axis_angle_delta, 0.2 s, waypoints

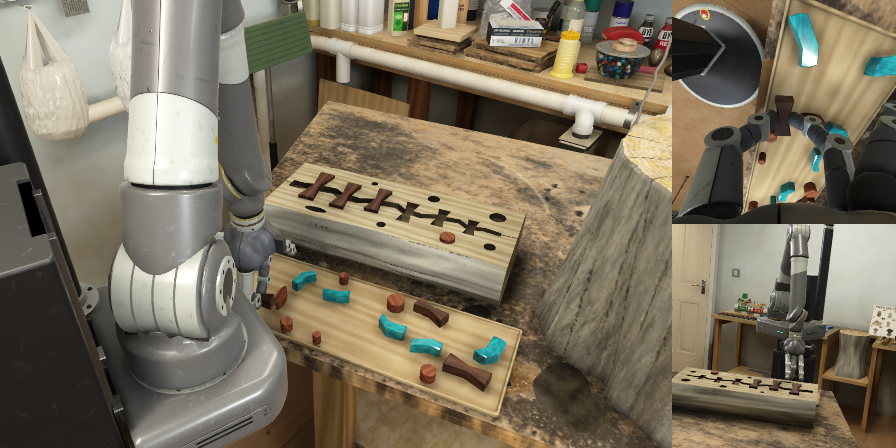R 260 262 71, 4 5 -100, 71 70 6, 10, tips 0 -18 176, 30 123 158, 0 15 178, -30 123 158. Base. Camera -34 -510 794, 43 70 -57, 85 -52 0

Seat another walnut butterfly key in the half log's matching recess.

position: 2.2 -0.2 5.0; rotation: -0.71 0.66 -0.25 0.1; gripper: 0.0; thumb: 0.0 0.9 -0.4; index: 0.0 -0.8 0.7; middle: 0.0 -1.4 -0.6; ring: 0.0 -0.8 0.6
base: 0.0 0.0 0.0
